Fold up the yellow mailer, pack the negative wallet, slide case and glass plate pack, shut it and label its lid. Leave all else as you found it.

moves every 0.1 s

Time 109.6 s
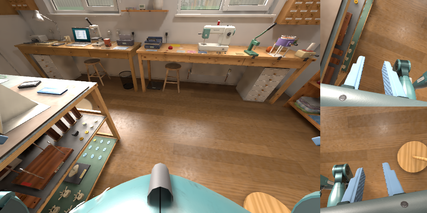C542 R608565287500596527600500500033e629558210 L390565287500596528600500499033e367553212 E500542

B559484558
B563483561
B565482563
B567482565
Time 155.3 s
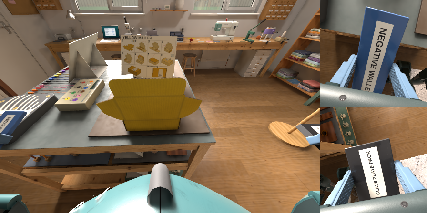C542 R609564287500596527600500500071e631554213 L390564287500596527600500499059e369549211 E500542

B501503500
hold
hold
hold
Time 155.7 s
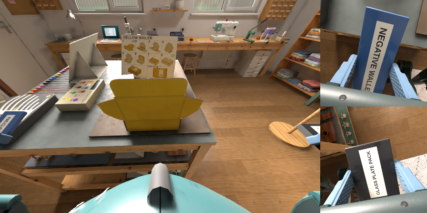C542 R609564287500596527600500500071e630554213 L390564287500596527600500499059e368549211 E500542

L510502516
L520504532500501500500
L524505540499506501500
L526505543498513502500
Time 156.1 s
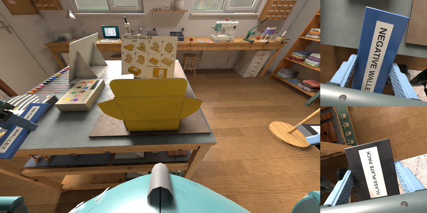C542 R609564287500596527600500500071e630554213 L398566301501597526600501493059e365543223 E500542

L528505546498520503500
L529505548497524503500
L531505550497526503500
L532506552497528503500e515482561
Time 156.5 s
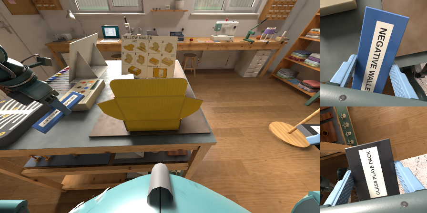C542 R609564287500596527600500500071e630554213 L412568322505598519590504457059e366535249 E500542

L534506552496529504500
L537504550496529504500
L546504540496529504500
L555503527497530504500
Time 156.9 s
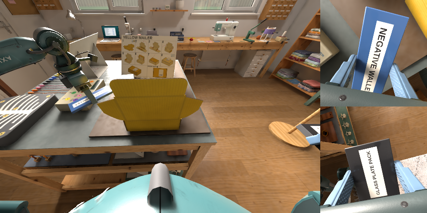C542 R609564287500596527600500500071e630554213 L430571342505599510563505423059e378529276 E500542

L561501512497530504500
L563500501496529503500
L563499496496528503500e539491533
L562500495496527503500e543491531
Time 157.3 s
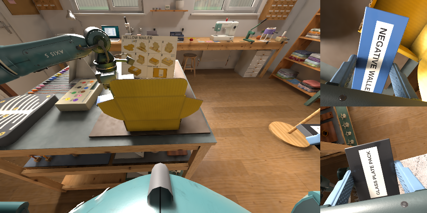C542 R609565287500596527600500500071e630554213 L458571342502600503524502403059e395526294 E500542

L559499496497521503500
L557500496498515502500
L555501495499508501500
L550503496
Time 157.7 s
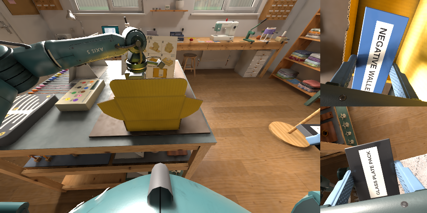C542 R609565287500596527600500500071e630554213 L482571340499600500505500400059e415524304 E500542

L540512497
L527522498501500499500
L513527499
L503527500
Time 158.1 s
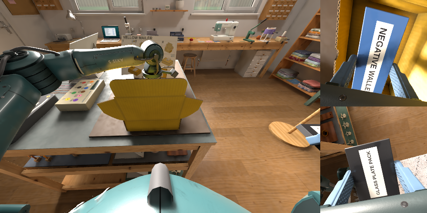C542 R609565287500596527600500500071e630554213 L492581340500600500505500400059e425527308 E500542

L500529500
L499531500
L499530500
L500526500
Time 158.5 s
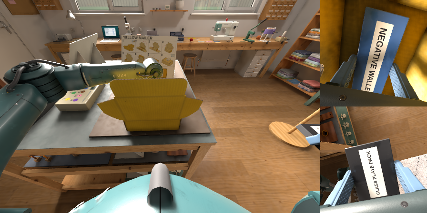C542 R609565287500596527600500500071e630554213 L492594340500600500505500400059e424534309 E500542

L500518500
L500510500
L500506500
L500506500500500500515
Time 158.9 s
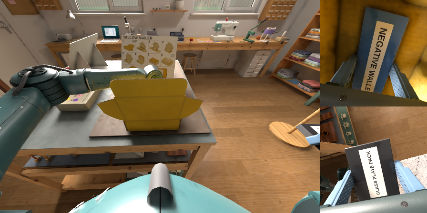C542 R609565287500596527600500500071e630554213 L492599340500600500505500400059e424537309 E500542

hold
hold
hold
hold
hold
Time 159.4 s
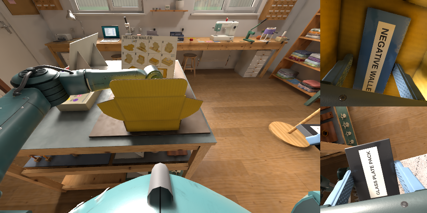C542 R609565287500596527600500500071e630554213 L492599340500600500505500400074e424537309 E500542

L500484499e499488499
L500465499500499500500
L500453501502490500500
L501453505505480499500
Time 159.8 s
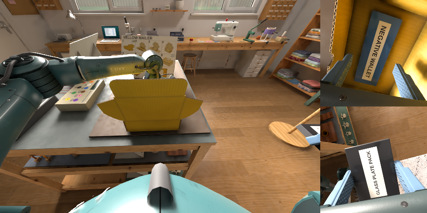C542 R609565287500596527600500500071e630554213 L492583340500600502516502401074e424530308 E500542

L507456518508468498500
L512465531509460497500
L517480544510456496500
L517493552511455495500
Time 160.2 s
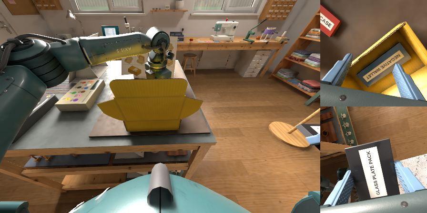C542 R609565287500596527600500500071e630554213 L498571356500599516570512429074e432522308 E500542

L511499556512455493500
L501500556513455492500
L486501553513456491500
L473501548513459491500
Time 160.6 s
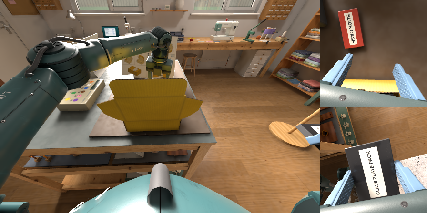C542 R609565287500596527600500500071e630554213 L496571379495595531599508491074e445523309 E500542

L466502543512466492500
L466504538509476494500
L472512530505487497500
L481518521
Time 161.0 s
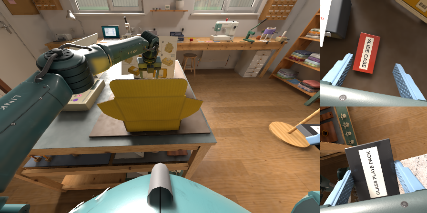C542 R609565287500596527600500500071e630554213 L483574394491592539598500522074e446527310 E500542

L489514511
hold
hold
L500500500501500500500
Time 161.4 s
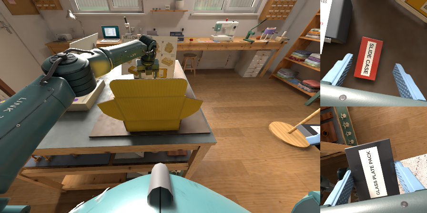C542 R609565287500596527600500500071e630554213 L481576396491592539598500521074e446529310 E500542

hold
hold
L496508501500500500497
L492518501
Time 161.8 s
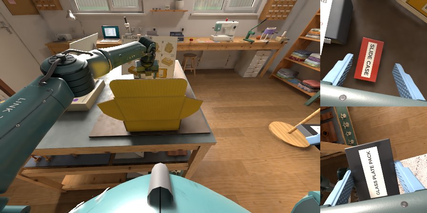C542 R609565287500596527600501500071e630554213 L480579396491591540598500522071e445530311 E500542

L494525500
L498527500
L500526500
L500524500
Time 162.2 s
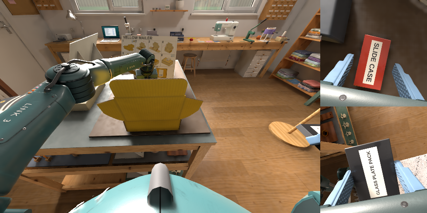C542 R609565287500596527600500500071e630554213 L479590396491591540598500522071e443535311 E500542

L500522500
L500519500
L500514500
L500509500
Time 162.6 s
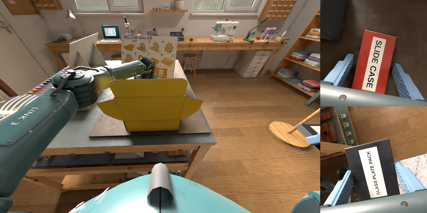C542 R609565287500596527600500500071e630554213 L479598396491591540598500522071e444539311 E500542

L500505500
hold
hold
L500500500500500500480
hold
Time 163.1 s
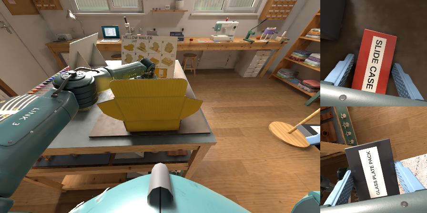C542 R609565287500596527600500500071e630554213 L479598396491591540598500522065e444540311 E500542

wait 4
L500500500500500500492
hold
hold
L500498500
L500495500
